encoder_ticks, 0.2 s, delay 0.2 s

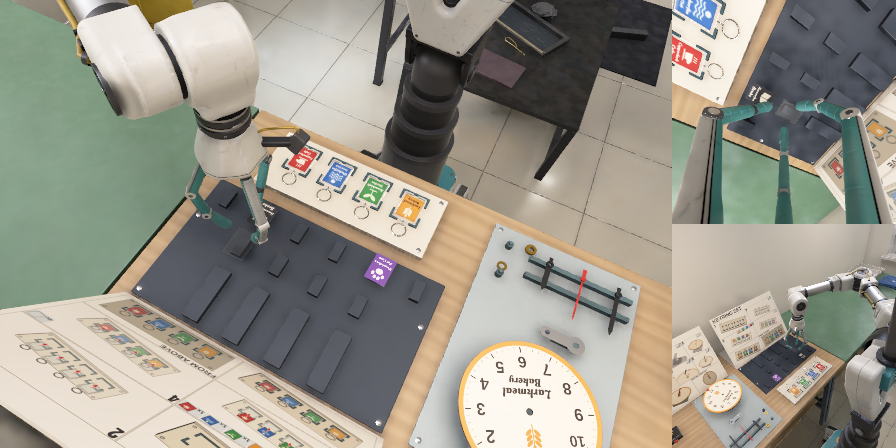R joints 105 42 -100 107 -88 82 -119, 503 -101 55, 5 2 -100, 100 7 6, 42, tips 0 -27 199, 24 13 200, -24 14 199. Torso joints 261. Camera 739 167 644, -45 -23 -87, -51 86 4
3247,2525,909,3264,1051,2979,689,42,0,-27,199,24,13,200,-24,14,199,261

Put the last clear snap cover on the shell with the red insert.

3248,2502,890,3199,1080,2988,641,41,0,-27,199,24,14,199,-23,13,200,260
